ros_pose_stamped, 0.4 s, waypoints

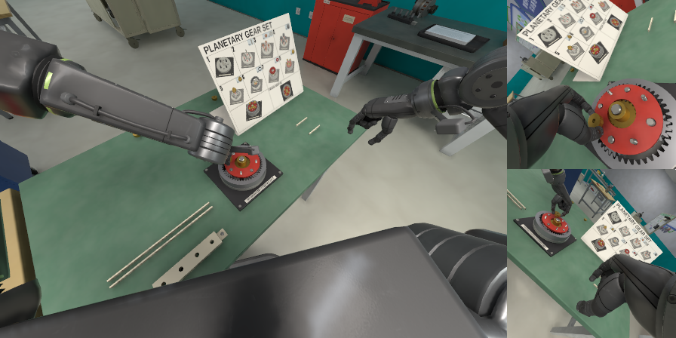R 351 -341 182, 1 0 -100, 82 58 1, 25, tips 12 13 105, 12 66 106, 5 36 62, -9 33 55, -18 33 50. L 431 -7 84, -1 0 -100, -100 7 1, 11, tips 12 -23 104, 13 -56 105, 6 -36 57, -8 -34 51, -18 -33 46. Base. Head -13 57. Camera 120 -18 486, 53 -12 -84, -22 -98 0
right_pose: {position: {x: 0.3515, y: -0.3412, z: 0.1818}, orientation: {x: 0.460, y: 0.888, z: 0.003, w: 0.003}}
right_gripper: {position: 0.0250}
right_thumb: {thumb_x: 0.0125, thumb_y: 0.0134, thumb_z: 0.1046}
right_index: {index_x: 0.0124, index_y: 0.0658, index_z: 0.1057}
right_middle: {middle_x: 0.0051, middle_y: 0.0362, middle_z: 0.0621}
right_ring: {ring_x: -0.0087, ring_y: 0.0335, ring_z: 0.0553}
right_little: {little_x: -0.0181, little_y: 0.0329, little_z: 0.0502}
left_pose: {position: {x: 0.4307, y: -0.0074, z: 0.0837}, orientation: {x: 0.682, y: -0.732, z: -0.004, w: 0.000}}
left_gripper: {position: 0.0106}
left_thumb: {thumb_x: 0.0123, thumb_y: -0.0227, thumb_z: 0.1041}
left_index: {index_x: 0.0129, index_y: -0.0556, index_z: 0.1047}
left_middle: {middle_x: 0.0056, middle_y: -0.0363, middle_z: 0.0566}
left_ring: {ring_x: -0.0082, ring_y: -0.0337, ring_z: 0.0511}
left_little: {little_x: -0.0177, little_y: -0.0330, little_z: 0.0461}
base: {forward: 0.0000, left: 0.0000, turn_left: 0.000}
head: {pan: -0.218, tilt: 0.993}

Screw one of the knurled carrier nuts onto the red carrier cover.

right_pose: {position: {x: 0.3516, y: -0.3408, z: 0.1817}, orientation: {x: 0.461, y: 0.888, z: 0.002, w: 0.003}}
right_gripper: {position: 0.0251}
right_thumb: {thumb_x: 0.0126, thumb_y: 0.0134, thumb_z: 0.1046}
right_index: {index_x: 0.0124, index_y: 0.0659, index_z: 0.1057}
right_middle: {middle_x: 0.0048, middle_y: 0.0368, middle_z: 0.0617}
right_little: {little_x: -0.0179, little_y: 0.0329, little_z: 0.0503}
left_pose: {position: {x: 0.4297, y: -0.0074, z: 0.0833}, orientation: {x: 0.312, y: -0.950, z: -0.004, w: 0.001}}
left_gripper: {position: 0.0000}
left_thumb: {thumb_x: 0.0141, thumb_y: -0.0370, thumb_z: 0.1002}
left_index: {index_x: 0.0146, index_y: -0.0437, index_z: 0.1014}
left_middle: {middle_x: 0.0056, middle_y: -0.0363, middle_z: 0.0536}
left_ring: {ring_x: -0.0081, ring_y: -0.0337, ring_z: 0.0486}
left_little: {little_x: -0.0177, little_y: -0.0340, little_z: 0.0435}
head: {pan: -0.215, tilt: 0.992}
